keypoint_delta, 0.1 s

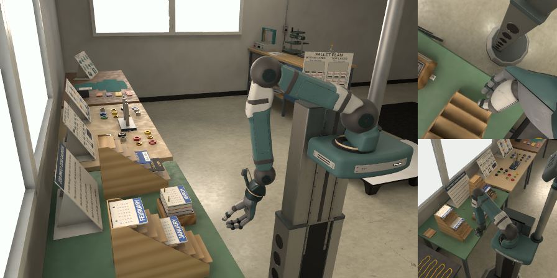R 89 776 1077, -84 53 -10, 51 85 13, 14, tips 15 32 124, 21 61 125, 5 62 125. Base. Camera 1750, 1 38 92, 100 -2 0

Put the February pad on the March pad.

R499500502503504499498497498t500500500i501500500m500500500 B517500500
